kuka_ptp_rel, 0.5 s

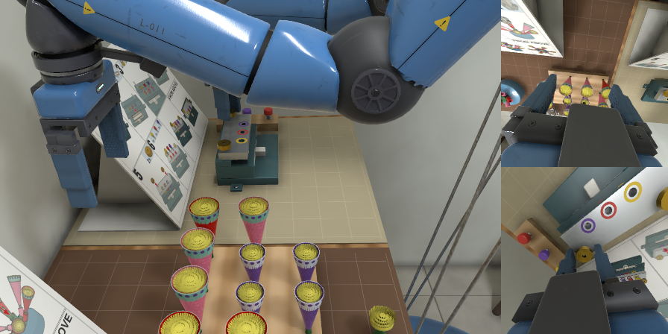R joints 11 17 73 0 -91 -168, 532 -301 877, 0 0 -100, 38 92 0, 35. L joints -3 29 84 0 -113 3, 595 187 1039, 0 0 -100, 0 -100 0, 94. Torso joints 805. Base. Camera 343 629 1343, 13 -83 -55, -99 -12 -5

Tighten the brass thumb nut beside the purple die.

R: PTP_REL {A1 0.08, A2 -0.14, A3 0.18, A4 0.19, A5 0.05, A6 3.16}
R: GRIP(0.0)
